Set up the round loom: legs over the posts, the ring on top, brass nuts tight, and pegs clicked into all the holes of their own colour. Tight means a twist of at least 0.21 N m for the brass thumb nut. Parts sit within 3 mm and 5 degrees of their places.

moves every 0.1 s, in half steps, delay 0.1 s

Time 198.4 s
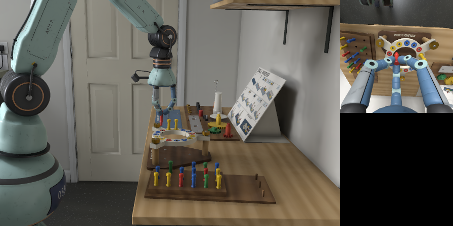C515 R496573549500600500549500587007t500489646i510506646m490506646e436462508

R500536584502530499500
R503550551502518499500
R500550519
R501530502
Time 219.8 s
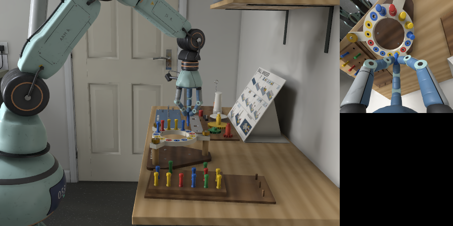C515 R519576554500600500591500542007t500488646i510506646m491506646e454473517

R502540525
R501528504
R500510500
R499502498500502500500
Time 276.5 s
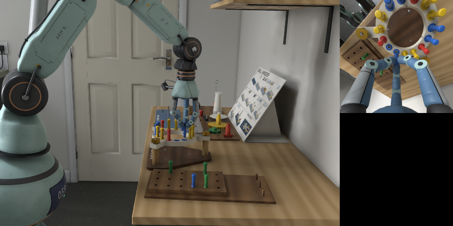C515 R516582541500600500592500539007t500490646i510506646m489507646e451470510

hold
hold
hold
R500508500499500498500
R498514501498500497500
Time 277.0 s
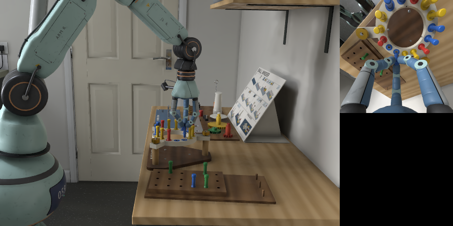C515 R516582541500600500592500539007t500490646i510506646m489507646e451470510

R498518501
R500520500
R500522500
R499526498
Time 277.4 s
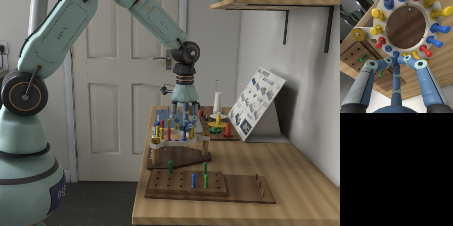C515 R516586541501600500592499539007t500490646i510506646m489507646e452471511

R500528500
R500532500
R500526500
R499520498
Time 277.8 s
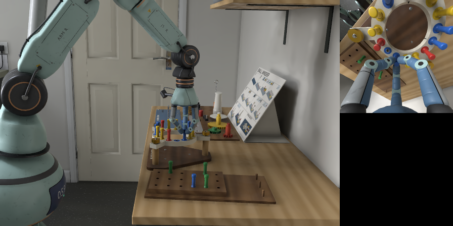C515 R516588541502600500592498539007t500490646i510505645m489506645e454472512

R500508500
R500494500
R500494500
hold
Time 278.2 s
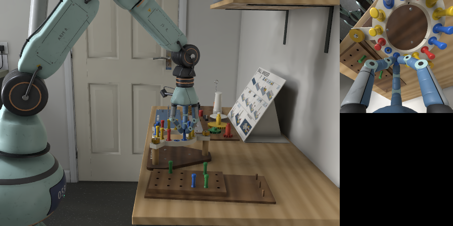C515 R515588541501600499592499539007t500489646i510505645m489506646e453472511

hold
R500496500t500509495i489494493m512493493
R500492500t500503498i496498498m504498498
R501472497t500499500i501500500m499500500
R501454490t500497500i503501500m497502500
R505464456t500495500i505503500m495503500
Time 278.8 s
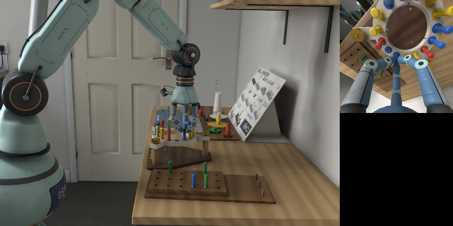C515 R516586541501600499592499539008t500489646i510505645m489506646e452471511

R509490420t500491501i506504501m494504501
R510512400t500493500i505504501
R509524398m497502501
R510528400499498503500t500498500
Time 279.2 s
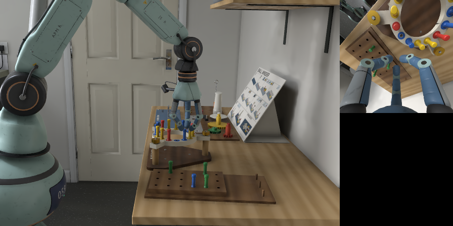C515 R517581529501600500592499539019t500482647i515508646m485509646e449468505

R512528399
R511528397m499500500
R509528398i501500500
R510532400
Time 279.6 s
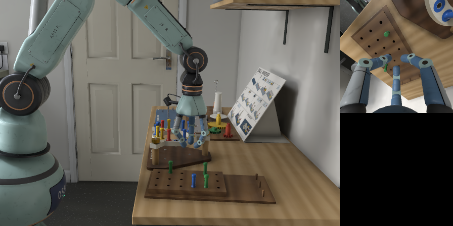C515 R519588503500600500592500540025t500479647i517510646m483510647e453470497

R510536410500500500500
R507538445
R503540479
R499526496
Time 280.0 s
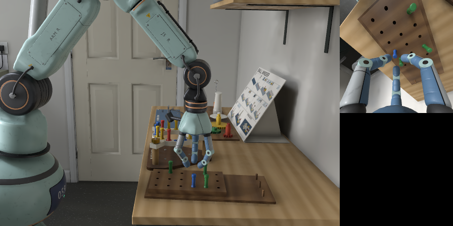C515 R521596485500600501592500540025t500479647i518510646m482510647e458473491

R500508500
hold
hold
hold
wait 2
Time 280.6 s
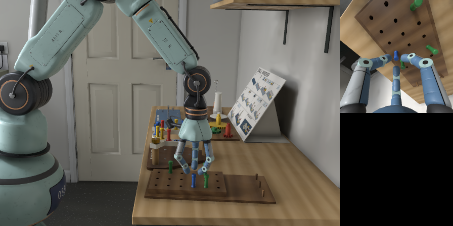C515 R521599485500600500592500540026t500479647i518510646m482510647e460475490

R500516500t500505500i496498500m504498500
R500530500
R500524500t500505500m504497500
Rt500505500i496498500m505497500
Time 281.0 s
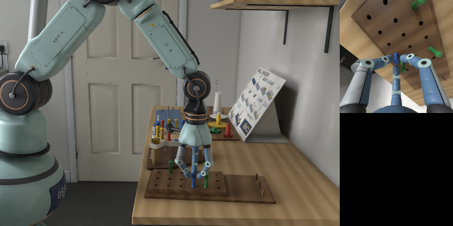C515 R521603485500600500592500540019t500483647i515509646m485509647e462476490

Rt500505500i496498500m505497500
Rt500505500i496498500m505498500
Rt500505500i496498500m505497500
R500496500t500503499i497498499m504498498
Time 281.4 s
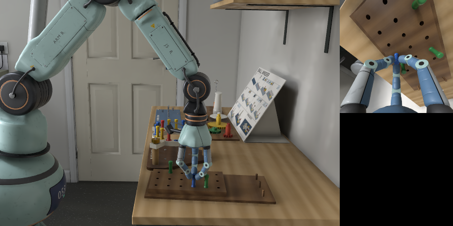C515 R521603485500600500592500540010t500488647i512507647m489507647e462477490

R500478500t500507496i491495495m510494494
R498460508500498500500t500511493i485491490m516491489
R491452537500494500500t500513492i483491489m516490489
R484454570500492500500t500512493i484491490
